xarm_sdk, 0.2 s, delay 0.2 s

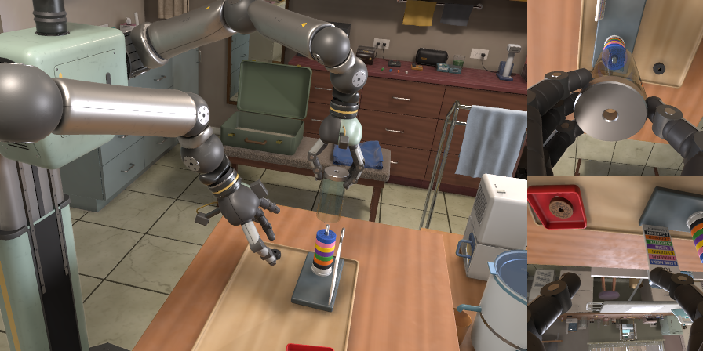R 602 -83 226, 54 19 -82, -34 94 0, 62, tips 0 -41 145, 23 103 129, 0 39 147, -23 102 129. L 673 147 292, 0 0 -100, -98 -19 0, 51, tips 0 34 145, 23 -29 147, 0 -35 147, -23 -26 146. Base. Camera 830 -825 760, -29 85 -44, 94 35 6
right.set_servo_cartesian([601.8, -83.2, 225.8, -179.8, 34.7, -160.1])
right.set_gripper_position(419)
right.move_thumb(0.0, -40.9, 144.8)
right.move_index(23.0, 102.7, 129.0)
right.move_middle(0.0, 39.0, 146.6)
right.move_ring(-23.0, 102.3, 129.5)
left.set_servo_cartesian([672.6, 147.1, 292.2, 179.9, -0.2, -78.9])
left.set_gripper_position(347)
left.move_thumb(0.0, 34.2, 144.8)
left.move_index(23.0, -28.8, 146.7)
left.move_middle(0.0, -34.9, 147.0)
left.move_ring(-23.0, -25.7, 145.9)
base.move(0.0, 0.0, 0.0)

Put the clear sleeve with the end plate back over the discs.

right.set_servo_cartesian([602.0, -82.0, 225.8, -179.8, 34.7, -160.1])
right.set_gripper_position(424)
right.move_thumb(0.0, -41.2, 144.8)
right.move_index(23.0, 102.6, 129.1)
right.move_middle(0.0, 39.3, 146.6)
right.move_ring(-23.0, 102.4, 129.8)
left.set_servo_cartesian([673.3, 147.7, 275.6, 180.0, -0.5, -78.7])
left.set_gripper_position(248)
left.move_thumb(0.0, 23.3, 142.6)
left.move_index(23.0, -22.8, 145.6)
left.move_middle(0.0, -24.9, 145.8)
left.move_ring(-23.0, -24.4, 145.7)
base.move(0.1, 0.0, 0.0)
